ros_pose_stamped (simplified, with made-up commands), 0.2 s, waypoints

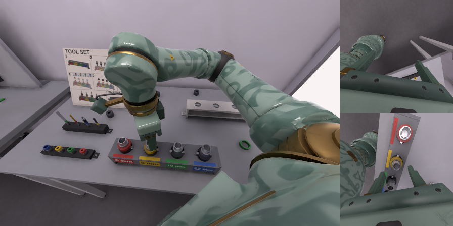R 345 -98 1023, 1 0 -100, 98 -22 0, 62. L 314 403 1112, 0 0 -100, 98 19 0, 110. Base. Head -34 46. Camera 161 -43 1310, 57 -40 -72, -56 -83 0
right_pose: {position: {x: 0.3454, y: -0.0977, z: 1.0227}, orientation: {x: 0.782, y: 0.624, z: 0.003, w: 0.001}}
right_gripper: {position: 0.0620}
left_pose: {position: {x: 0.3137, y: 0.4033, z: 1.1118}, orientation: {x: -0.636, y: -0.772, z: -0.001, w: 0.002}}
left_gripper: {position: 0.1100}
base: {forward: 0.0000, left: 0.0000, turn_left: 0.000}
head: {pan: -0.600, tilt: 0.799}

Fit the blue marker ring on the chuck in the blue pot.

right_pose: {position: {x: 0.3443, y: -0.0994, z: 1.0229}, orientation: {x: 0.782, y: 0.624, z: 0.005, w: 0.000}}
left_pose: {position: {x: 0.3127, y: 0.4015, z: 1.1128}, orientation: {x: -0.636, y: -0.772, z: -0.002, w: 0.002}}
base: {forward: -0.0130, left: -0.0100, turn_left: -0.056}
